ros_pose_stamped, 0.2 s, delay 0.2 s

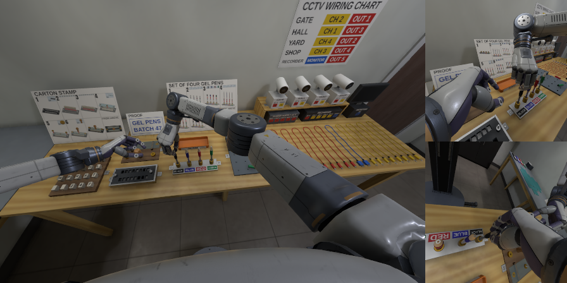R 543 120 138, 0 0 -100, -80 59 0, 3, tips 15 39 124, 24 57 125, 7 56 126, -10 40 63, -21 40 57. L 533 249 175, 3 -73 -68, -92 24 -30, 10, tips 15 -29 124, 15 -64 125, 7 -44 74, -10 -40 66, -21 -39 60. Base. Head -7 49. Camera 128 -9 656, 66 -8 -75, -12 -99 0
right_pose: {position: {x: 0.5431, y: 0.1197, z: 0.1376}, orientation: {x: -0.451, y: 0.893, z: 0.001, w: 0.001}}
right_gripper: {position: 0.0031}
right_thumb: {thumb_x: 0.0152, thumb_y: 0.0385, thumb_z: 0.1239}
right_index: {index_x: 0.0237, index_y: 0.0574, index_z: 0.1254}
right_middle: {middle_x: 0.0066, middle_y: 0.0559, middle_z: 0.1258}
right_ring: {ring_x: -0.0101, ring_y: 0.0400, ring_z: 0.0631}
right_little: {little_x: -0.0212, little_y: 0.0396, little_z: 0.0568}
left_pose: {position: {x: 0.5334, y: 0.2491, z: 0.1747}, orientation: {x: 0.513, y: -0.760, z: 0.340, w: 0.210}}
left_gripper: {position: 0.0100}
left_thumb: {thumb_x: 0.0152, thumb_y: -0.0290, thumb_z: 0.1240}
left_index: {index_x: 0.0154, index_y: -0.0643, index_z: 0.1249}
left_middle: {middle_x: 0.0065, middle_y: -0.0437, middle_z: 0.0741}
left_ring: {ring_x: -0.0099, ring_y: -0.0401, ring_z: 0.0660}
left_little: {little_x: -0.0210, little_y: -0.0390, little_z: 0.0595}
base: {forward: 0.0000, left: 0.0000, turn_left: 0.000}
head: {pan: -0.120, tilt: 0.849}

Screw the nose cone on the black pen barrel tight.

right_pose: {position: {x: 0.5430, y: 0.1187, z: 0.1376}, orientation: {x: -0.274, y: 0.962, z: 0.000, w: 0.000}}
right_gripper: {position: 0.0000}
right_thumb: {thumb_x: 0.0162, thumb_y: 0.0524, thumb_z: 0.1190}
right_index: {index_x: 0.0221, index_y: 0.0499, index_z: 0.1222}
right_middle: {middle_x: 0.0056, middle_y: 0.0477, middle_z: 0.1216}
right_ring: {ring_x: -0.0101, ring_y: 0.0400, ring_z: 0.0592}
right_little: {little_x: -0.0208, little_y: 0.0397, little_z: 0.0540}
left_pose: {position: {x: 0.5334, y: 0.2489, z: 0.1748}, orientation: {x: 0.513, y: -0.760, z: 0.340, w: 0.210}}
left_gripper: {position: 0.0102}
left_thumb: {thumb_x: 0.0152, thumb_y: -0.0285, thumb_z: 0.1240}
left_index: {index_x: 0.0153, index_y: -0.0644, index_z: 0.1248}
left_middle: {middle_x: 0.0064, middle_y: -0.0436, middle_z: 0.0734}
left_little: {little_x: -0.0207, little_y: -0.0390, little_z: 0.0596}
base: {forward: 0.0000, left: -0.0001, turn_left: 0.000}
